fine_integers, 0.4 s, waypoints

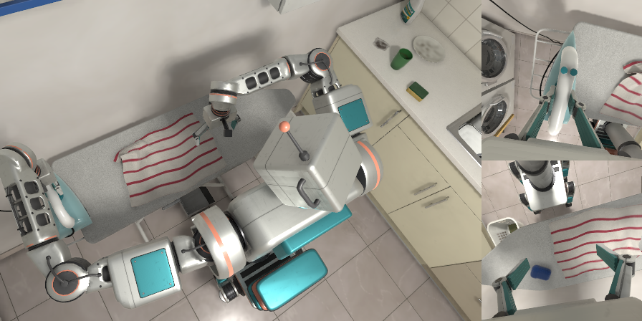R 414 64 1089, 0 0 -100, 0 100 0, 144. L 475 645 1037, -1 -1 -100, 5 -100 1, 28. Camera -42 426 2141, 28 -34 -90, -50 -85 17
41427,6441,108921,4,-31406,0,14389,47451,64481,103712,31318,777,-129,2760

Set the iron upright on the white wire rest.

41387,6398,108921,6,-31404,-2,14393,47166,70910,100351,31410,825,-21,17
